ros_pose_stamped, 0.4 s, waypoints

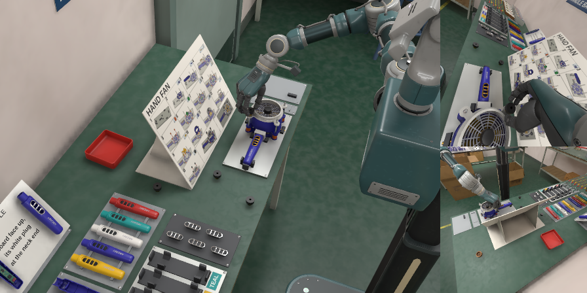R 470 -316 860, 0 -1 -100, 50 87 -1, 28, tips 15 25 125, 24 68 125, 6 68 126, -10 40 66, -21 39 59. Base. Camera 184 906 1963, 21 -66 -72, -94 -35 5
pose: {position: {x: 0.4699, y: -0.3159, z: 0.8602}, orientation: {x: -0.259, y: -0.966, z: 0.004, w: 0.001}}
gripper: {position: 0.0284}
thumb: {thumb_x: 0.0153, thumb_y: 0.0249, thumb_z: 0.1246}
index: {index_x: 0.0240, index_y: 0.0683, index_z: 0.1254}
middle: {middle_x: 0.0058, middle_y: 0.0683, middle_z: 0.1257}
ring: {ring_x: -0.0098, ring_y: 0.0405, ring_z: 0.0661}
little: {little_x: -0.0214, little_y: 0.0393, little_z: 0.0594}
base: {forward: 0.0000, left: 0.0000, turn_left: 0.000}

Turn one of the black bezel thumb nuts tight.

pose: {position: {x: 0.4713, y: -0.3148, z: 0.8613}, orientation: {x: 0.154, y: -0.988, z: 0.003, w: 0.000}}
gripper: {position: 0.0288}
thumb: {thumb_x: 0.0155, thumb_y: 0.0244, thumb_z: 0.1246}
index: {index_x: 0.0240, index_y: 0.0681, index_z: 0.1254}
middle: {middle_x: 0.0058, middle_y: 0.0684, middle_z: 0.1257}
ring: {ring_x: -0.0099, ring_y: 0.0405, ring_z: 0.0663}
little: {little_x: -0.0214, little_y: 0.0396, little_z: 0.0594}
base: {forward: 0.0000, left: -0.0001, turn_left: 0.000}
